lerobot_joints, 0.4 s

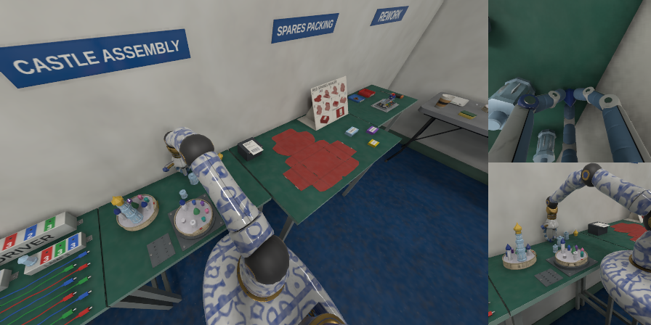R joints -4 59 0 63 0 51 15, 686 45 25, 11 1 -99, 98 -18 10, 17, tips 0 -16 147, 15 8 147, -15 8 147. Torso joints 515. Base. Camera 6 106 739, 56 -39 -73, -57 -82 0
{"j1.pos": -4.1, "j2.pos": 58.9, "j3.pos": 0.2, "j4.pos": 63.5, "j5.pos": -0.4, "j6.pos": 51.4, "j7.pos": 14.6, "grip.pos": 12, "thumb_x.pos": 0.0, "thumb_y.pos": -15.6, "thumb_z.pos": 146.7, "index_x.pos": 14.6, "index_y.pos": 7.6, "index_z.pos": 146.6, "middle_x.pos": -15.0, "middle_y.pos": 8.3, "middle_z.pos": 146.8, "t1.pos": 515.0, "forward.pos": 0.0, "left.pos": 0.0, "turn_left.pos": 0.0}

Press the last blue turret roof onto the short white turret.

{"j1.pos": -5.0, "j2.pos": 47.1, "j3.pos": 0.3, "j4.pos": 72.8, "j5.pos": -0.2, "j6.pos": 55.0, "j7.pos": 15.5, "grip.pos": 2, "thumb_x.pos": 0.0, "thumb_y.pos": -10.4, "thumb_z.pos": 144.4, "index_x.pos": 7.2, "index_y.pos": 3.7, "index_z.pos": 142.9, "middle_x.pos": -8.4, "middle_y.pos": 4.7, "middle_z.pos": 143.5, "t1.pos": 515.0, "forward.pos": -0.1, "left.pos": 0.0, "turn_left.pos": 0.0}
